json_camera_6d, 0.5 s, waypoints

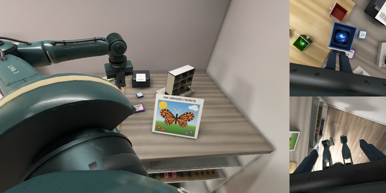R 370 97 125, 0 76 65, 55 54 -64, 110. L -115 -56 603, -7 60 80, 95 -21 24, 10. Base. Head 57 40. Camera 506, 0 -76 -65
{"right": {"position": [0.370, 0.097, 0.125], "rotation": [0.836, -0.356, 0.417, 0.549, 0.542, -0.637], "gripper": 0.110}, "left": {"position": [-0.115, -0.056, 0.603], "rotation": [-0.313, -0.771, 0.555, 0.947, -0.208, 0.245], "gripper": 0.010}, "base": [0.000, 0.000, 0.000], "head": [0.988, 0.705]}

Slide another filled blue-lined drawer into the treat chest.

{"right": {"position": [0.371, 0.097, 0.125], "rotation": [0.836, -0.355, 0.418, 0.548, 0.543, -0.636], "gripper": 0.110}, "left": {"position": [0.005, -0.043, 0.588], "rotation": [-0.419, -0.746, 0.517, 0.903, -0.284, 0.322], "gripper": 0.000}, "base": [0.000, 0.000, 0.000], "head": [0.987, 0.705]}
